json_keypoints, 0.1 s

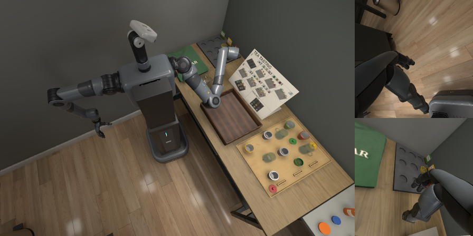R 188 -606 980, -2 -2 -100, 93 -37 -1, 66, tips 17 6 123, 27 88 125, 6 88 125, -13 40 66. L 98 472 683, -15 -50 -85, 45 -80 39, 96, tips 17 13 122, 29 -106 123, 6 -107 125, -18 -107 121. Base. Camera -594 10 2000, 40 -10 -91, -33 -94 -4
{"right": {"points": [190.4, -603.8, 1100.0, 148.2, -590.1, 980.6, 227.8, -621.7, 979.5], "thumb": [16.8, 5.6, 123.5], "index": [27.3, 87.7, 125.0], "middle": [5.6, 87.7, 125.1], "ring": [-13.1, 40.3, 66.5]}, "left": {"points": [115.8, 532.8, 784.7, 123.3, 425.9, 705.4, 71.7, 519.1, 659.6], "thumb": [16.9, 12.6, 122.0], "index": [29.1, -106.0, 123.5], "middle": [5.6, -106.9, 124.6], "ring": [-18.0, -107.0, 121.0]}, "base": [0.0, 0.0, 0.000]}

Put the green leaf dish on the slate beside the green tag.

{"right": {"points": [188.8, -603.3, 1100.6, 146.9, -589.6, 981.1, 226.6, -621.2, 980.2], "thumb": [16.7, 5.4, 123.5], "index": [27.3, 87.9, 125.0], "middle": [5.6, 87.9, 125.1], "ring": [-13.3, 40.7, 66.1]}, "left": {"points": [114.9, 532.9, 784.6, 122.7, 426.0, 705.4, 71.1, 519.2, 659.5]}, "base": [-56.4, 1.6, -0.062]}
